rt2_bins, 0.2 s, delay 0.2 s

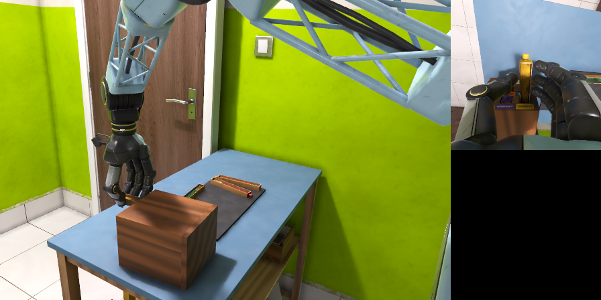R 865 -5 904, 1 -3 -100, 23 -97 3, 30, tips 0 -28 176, 30 24 178, 0 25 179, -30 25 178. Camera 193 476 1315, 56 -76 -32, -79 -61 5

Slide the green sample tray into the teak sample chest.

0 147 133 128 128 128 128 201 128 128 128 128 128 128 128 128 128 128 128 128
